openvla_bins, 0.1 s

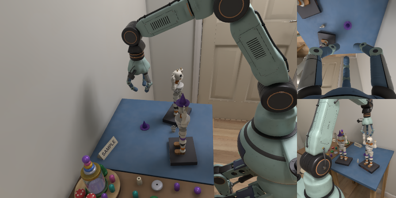R -29 -54 959, 11 77 62, -68 -39 61, 40, tips 0 -28 146, 24 14 146, -24 14 147. Base. Camera 1549, -8 -81 -59

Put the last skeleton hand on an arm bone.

129 137 132 132 139 136 72 128 128 128 128 128 128 128 128 128 128 128 128
